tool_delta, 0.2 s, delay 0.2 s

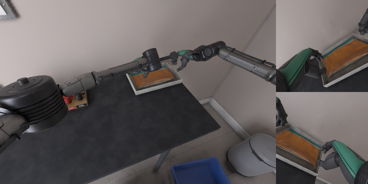R 223 409 562, -14 98 13, -33 -17 93, 34, tips 15 34 125, 21 84 125, 4 82 125, -10 42 60, -22 40 55. L 34 407 498, 2 98 18, 34 17 -93, 34, tips 15 -34 124, 21 -84 126, 4 -81 125, -10 -40 66, -21 -39 60. Base. Head -9 41. Camera 512, 1 74 68, 100 -2 0

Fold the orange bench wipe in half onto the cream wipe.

R501498484510500501499t500500500i500499501r500500500l500500500 L502502484490500499499t500500500i500501500m500500500r500500500l500500500 B500500500 E499500
